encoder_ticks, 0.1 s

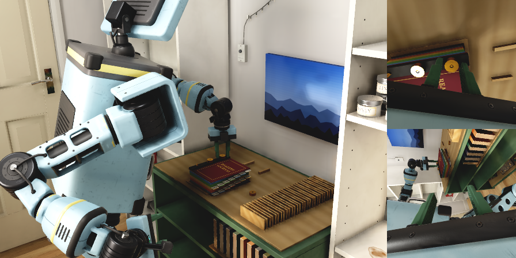R joints -59 -5 53 125 -54 86 143, 25 -339 177, 69 65 -32, -3 -42 -91, 60. L joints 93 35 -99 89 -101 73 132, 501 190 92, 0 0 -100, 97 -25 0, 33. Torso joints 478. Base. Camera -281 -1275 817, 38 86 -34, 91 -42 -4
1376,1986,2651,3465,1436,3022,3674,60,3106,2445,918,3059,897,2876,3548,33,478,0,0,2048

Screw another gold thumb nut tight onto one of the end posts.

1375,1986,2651,3465,1436,3021,3674,60,3088,2448,945,3060,882,2891,3862,33,478,0,0,2048
